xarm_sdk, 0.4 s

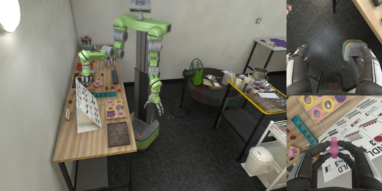R 591 -115 275, 0 -1 -100, 96 29 -1, 16, tips 18 -16 146, 18 16 147, -18 16 146, -18 -16 146. L 397 429 143, 0 0 -100, 0 -100 0, 126, tips 18 74 147, 18 -74 147, -18 -74 147, -18 74 147. Base. Camera 1407 1015 1122, -67 -46 -58, -59 81 4
right.set_servo_cartesian([590.5, -115.3, 274.9, -179.7, 0.2, 107.0])
right.set_gripper_position(108)
right.move_thumb(18.4, -16.3, 146.4)
right.move_index(18.4, 15.7, 146.5)
right.move_middle(-18.4, 16.0, 146.5)
right.move_ring(-18.4, -16.3, 146.5)
left.set_servo_cartesian([396.8, 429.0, 142.9, -179.8, -0.1, 0.0])
left.set_gripper_position(850)
left.move_thumb(18.4, 74.0, 146.6)
left.move_index(18.4, -74.1, 146.5)
left.move_middle(-18.4, -74.1, 146.5)
left.move_ring(-18.4, 74.1, 146.5)
base.move(0.0, 0.0, 0.0)

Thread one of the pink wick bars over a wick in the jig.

right.set_servo_cartesian([581.1, -24.9, 228.5, -179.9, 0.0, 116.3])
right.set_gripper_position(8)
right.move_thumb(18.4, -12.5, 145.0)
right.move_index(18.4, 11.0, 145.1)
right.move_middle(-18.4, 11.0, 145.2)
right.move_ring(-18.4, -11.7, 144.9)
left.set_servo_cartesian([396.7, 428.9, 143.0, -179.8, -0.1, 0.0])
base.move(0.1, 0.2, 0.0)
